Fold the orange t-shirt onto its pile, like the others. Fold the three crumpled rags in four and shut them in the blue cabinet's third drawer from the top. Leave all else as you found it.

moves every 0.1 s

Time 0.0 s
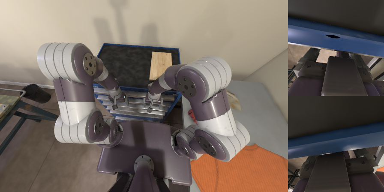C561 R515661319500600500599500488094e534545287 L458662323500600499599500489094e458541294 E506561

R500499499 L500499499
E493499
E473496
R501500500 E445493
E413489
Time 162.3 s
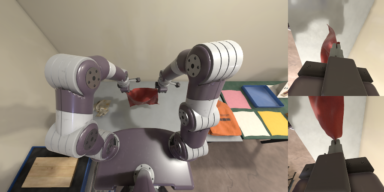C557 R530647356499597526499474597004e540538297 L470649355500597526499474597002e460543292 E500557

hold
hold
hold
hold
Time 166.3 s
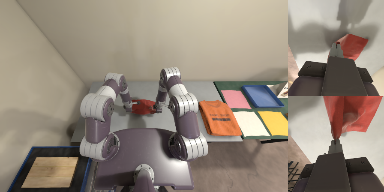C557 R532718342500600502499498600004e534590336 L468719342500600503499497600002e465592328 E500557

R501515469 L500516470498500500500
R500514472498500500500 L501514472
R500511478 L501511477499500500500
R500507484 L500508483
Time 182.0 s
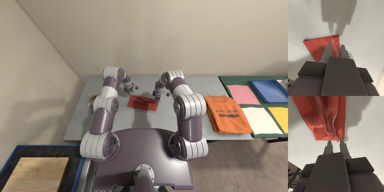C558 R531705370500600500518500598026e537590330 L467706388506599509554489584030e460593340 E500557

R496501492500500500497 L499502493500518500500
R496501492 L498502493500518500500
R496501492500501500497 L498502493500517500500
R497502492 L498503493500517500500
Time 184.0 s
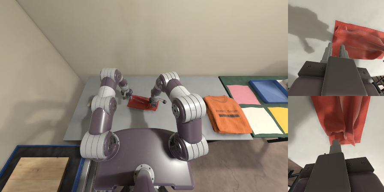C557 R523710355500600500521500598000e531590327 L463713376512599497597488479027e456596341 E500557

hold
hold
R500503499 L500502499
R500507499 L501506499
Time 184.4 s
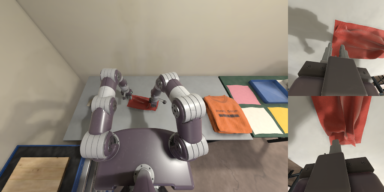C557 R523711355500600500520500598000e531590327 L463713376512599497597488478027e456596341 E500557

R500511500 L501511498
R501513500 L501513498
R501514500 L501514498
R501514500 L501514498
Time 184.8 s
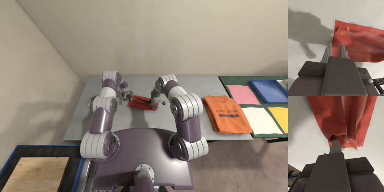C558 R524717356500600499520500598000e530595328 L464719375512599497597488478027e456601341 E500557

R500512500 L501512498
R500508499 L501508499501500500500
R500503499 L501503499
L500501499500500500497
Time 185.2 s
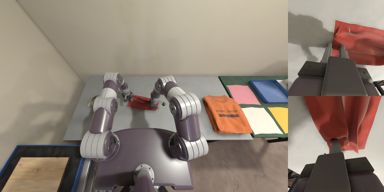C557 R524720356500600500520500598000e530599329 L464722375512599498597488478027e456604342 E500557

R501500499 L500501499500500500509
hold
hold
hold
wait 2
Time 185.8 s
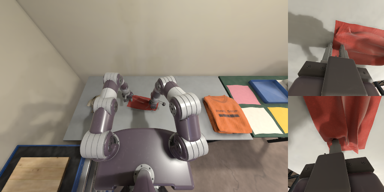C557 R524720356500600500520500598000e530599329 L464722376511599498597488478026e456604342 E500557

L501500499500500500492
L501500499500500500490
L502500499
R500499499 L502500498500500500492
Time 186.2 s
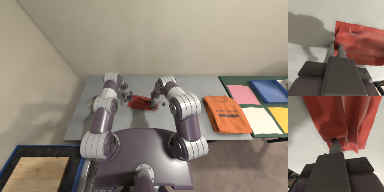C557 R524720356500600500520500598000e530599329 L465722375511599498597489478008e456604342 E500557

L502500498500500500492
L502500498500500500497
hold
L502503497
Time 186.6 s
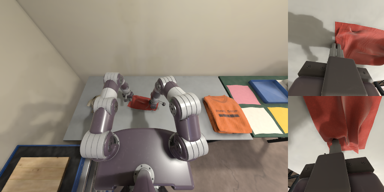C557 R524720356500600500520500598000e530599329 L465722376511599498597489478004e457604342 E500557

hold
L502502497
L502502497500500500490
hold
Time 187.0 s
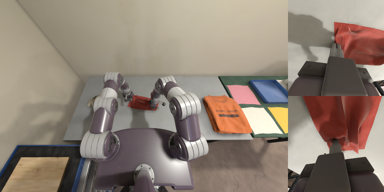C557 R524720356500600500520500598000e530599329 L465722376511599498597489478003e457604342 E500557

hold
L500504497
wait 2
R500501500
R501502500
R503501499
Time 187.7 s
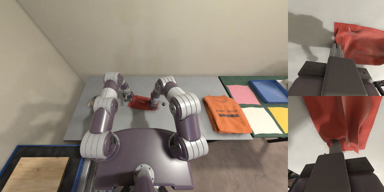C557 R524721356500600500520500598000e530600329 L465722376511599498597488478003e457604342 E500557

R507500499
R510500499
R511500498
R512500498
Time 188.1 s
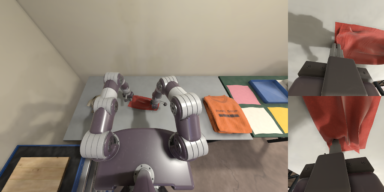C557 R527721356500600500520500598000e533599330 L465722376511599498597488478003e457604342 E500557

R512500498
R511500498
R510500498
R506500499
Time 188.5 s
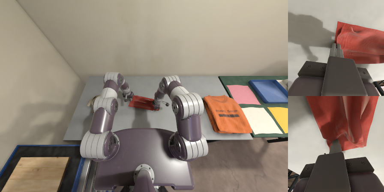C557 R532721355500600500520500598000e536599330 L465722376511599498597488478003e457604342 E500557

hold
hold
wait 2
R500498499 L500501497499500500510
R500496499 L500498497499500500527
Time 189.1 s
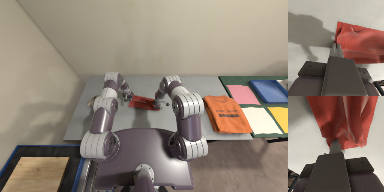C557 R532721355500600500521500598000e536599330 L465722376512599498597488478003e457604342 E500557

R500491500 L499496498
R501486499 L498493499
R503479499 L497491499
R506473498500500500510 L498486498
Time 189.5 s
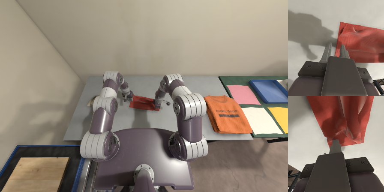C558 R533715355500600500520500598000e537593328 L465720375512599497597488478030e457601341 E500557

R513468498500500500508 L497477496
R520466495500500500512 L496468493
R528467491 L494462488
R532470488499500500515 L493460483
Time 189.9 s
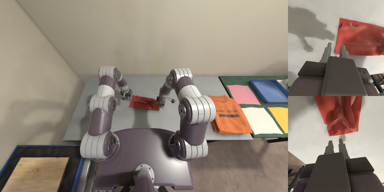C558 R541701353500600500520500598021e543581324 L463708372512599498597488478030e455589339 E500557

R530475487 L493463481
R525480488 L495470482
R514489492 L497483488
R505496497
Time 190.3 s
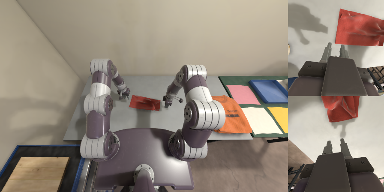C557 R550693349500600500521500598030e550573320 L461696367512599498597488478030e454576335 E500557

R500500500500500499500
hold
hold
hold
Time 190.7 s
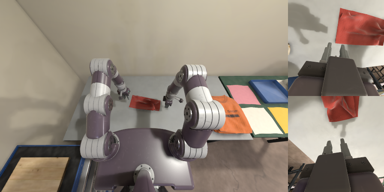C558 R551693349500600500521500598030e550573320 L461695366512599497597488478030e454576334 E500557

B498498504
B494495512
B490492522
B485488531
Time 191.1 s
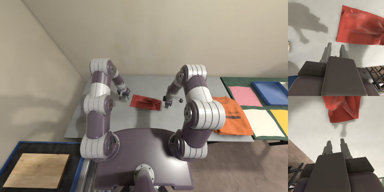C558 R551693348501600500521500598030e550573319 L461696366512599497597488478030e454576333 E500557

B481484538
R501499498 B478481546
L501498499 B475478554
B472475561
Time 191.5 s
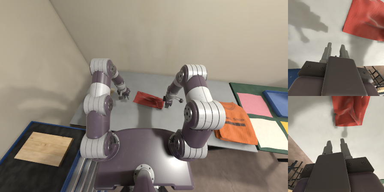C557 R551693349501600500521500598030e549573319 L461695366512599497597488478030e453576332 E500557

B469472566
B467469572
B465468576
B463466581
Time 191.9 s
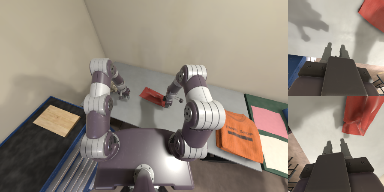C557 R551693349501600500521500598030e550573320 L461695366512599497597488478030e454576334 E500557

B463465582
B463464583
B461464585
B461464584
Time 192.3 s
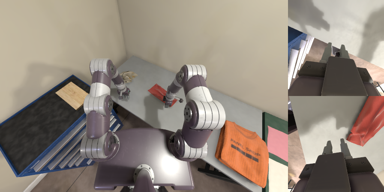C558 R551693349501600500521500598030e550573320 L461695366512599497597488478030e454576334 E500557

B463465582
B464466580
B465468577
B467470571
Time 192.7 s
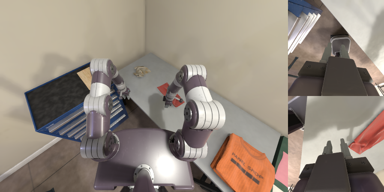C557 R551693349501600500521500598030e550573321 L461695367512599497597488478030e454576335 E500557

B469472567
B472475561
B475478554
B479481546
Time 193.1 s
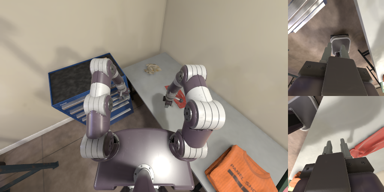C557 R551693349501600500521500598030e549573321 L461695367512599497597488478030e453576335 E500557

B482484539
B486488529
B490492521
B494495513
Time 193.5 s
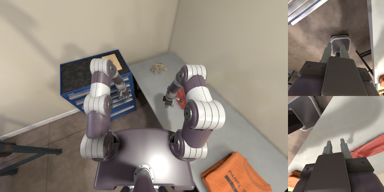C557 R551693349500600500521500598030e549573321 L460695367511599497597488478030e453576335 E500557

hold
hold
hold
hold
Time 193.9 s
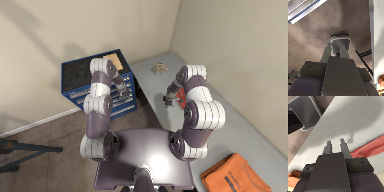C558 R551693349501600500521500598030e550573320 L461695366512599497597488478030e454576334 E500557

hold
hold
L500500499
L500502499
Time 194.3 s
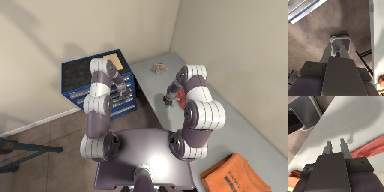C557 R551693349501600500521500598030e550573320 L461695366512599497597488478030e454576334 E500557

Re500502498 L500505499e500507500
R500498499e500502496 L500507499e500510500
Re500503494 L500509499e500512500
R500498499e500503494 L500511499e500513500
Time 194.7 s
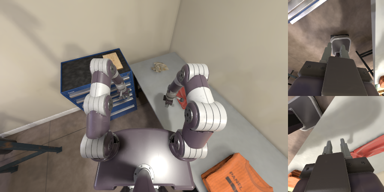C557 R551690349501600500521500598030e550570318 L461695366512599497597488478030e454576334 E500557

Re500505494 L500514499e500516501
Re500505493 L500515500e500517500
Re500505492 L500517500e500519500
Re500507491 L500519499e500521500
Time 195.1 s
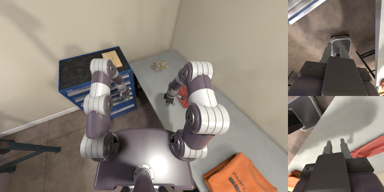C557 R551683349500600500520500598030e549565315 L461695366512599497597488478030e454576334 E500557

Re500507490 L500519499e500521500
Re500508490 L500520498e500522501
Re500508490 L500522498e500522501
Re500508491 L500522499e500523502
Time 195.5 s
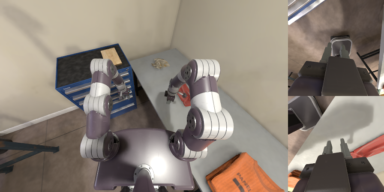C557 R551674349500600500520500598030e549559310 L461696366512599497597488478030e454577335 E500557

Re500508491 L499522499e500523502
R500499500e500508492 L499520499e500521501
Re500509492 L500519499e500520501
Re500509492 L500516500e500518500
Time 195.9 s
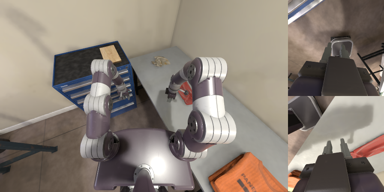C557 R551666349500600500520500598030e549554306 L461697366512599497597488478030e454578335 E500557

R500500499e500510492 L500517499e500518500
Re500510492 L500517499e500518500
Re500510492 L500516499e500517500
R500500499e500510492 L500514499e500516500
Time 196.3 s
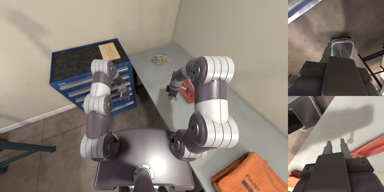C557 R551659349500600500520500598030e549551302 L461697366512599497597488478030e454578335 E500557

Re500510493 L500513499e500515499
Re500510493 L500511500e500514498
Re500509494 L500509500e500512498
R500500499 L500506499
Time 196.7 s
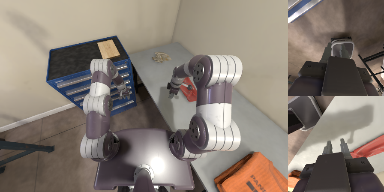C557 R551652349500600500520500598030e549547298 L461695366512599497597488478030e454577334 E500557

Re500504499 L500504499e500505501
hold
hold
hold
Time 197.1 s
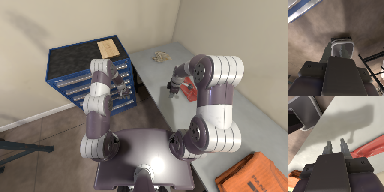C557 R551651349500600500520500598030e549547298 L461696366512599497597488478030e454577334 E500557

hold
L496504504503501501504
L490508510506503503512
L484512515509505504500
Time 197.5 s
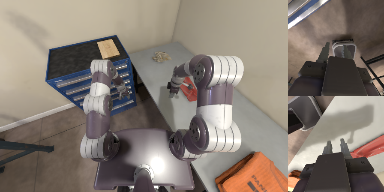C557 R551651349500600500520500598030e549547298 L458698370509600503596492475042e453578335 E500557

L481515520511506505509
L478517522513506506500
L476516523514507507504
L476514521514507508500
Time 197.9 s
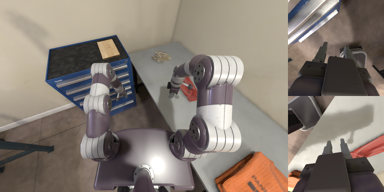C557 R551651349500600500520500598030e549547298 L449705379502598520594505465055e450585337 E500557

L477512520514507508500
L476512519514507509500
L475510519513507510500
L474509516513506510500
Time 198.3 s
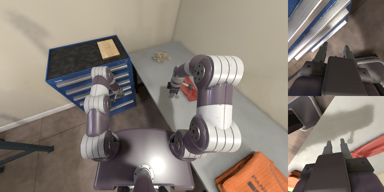C557 R551651349500600500520500598030e549547298 L439710387493592538588524458055e446591339 E500557

L476507515513506510500
L477506512512507511500
L478504511512506511500
L478503509512506512500
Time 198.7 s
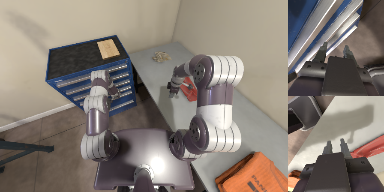C557 R551651349500600500520500598030e549547298 L429713393484583554579544456055e442598340 E500557

L479502508511506512500
L479501505511505512500
L481499503511505512500
Re500502501 L482498499511505513500e492516503
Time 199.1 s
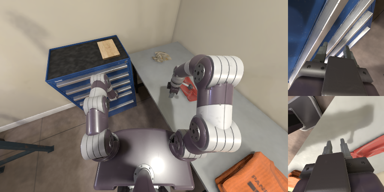C557 R551651349500600500520500598030e549547298 L421714395476570568566563459055e439605340 E500557

L484497497510505513500
L485497495510504513500
L485495495510503514500
L485494494510503514500
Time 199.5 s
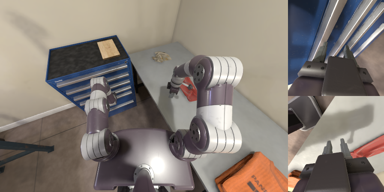C557 R551652349500600500520500598030e549548298 L414713393468554578549580465055e435612340 E500557

L485493495509504514500
L486493494509503514500
L486492494509502514500
L486492494509502514500
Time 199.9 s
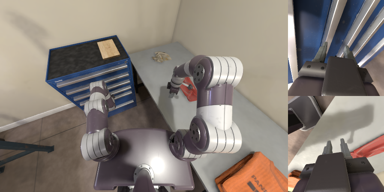C557 R551652349500600500520500598030e549548298 L408710392463536585530592474055e432619338 E500557

L486490495509501515500
L488490494508501514500
L489490494507501513500
L491491495506501511500
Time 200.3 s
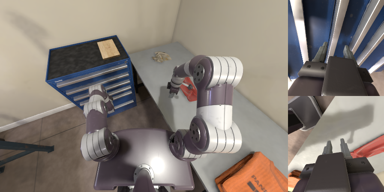C557 R551652349500600500520500598030e549548298 L403706390459519589511598484055e428625336 E500557

L494493496505500508500
L497495498503500504500
hold
hold
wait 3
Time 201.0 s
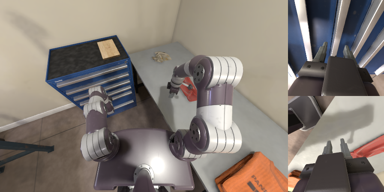C557 R551652349500600500520500598030e549548298 L402705389458514590506599487055e427628335 E500557

L501499500
hold
L500499500
hold
hold
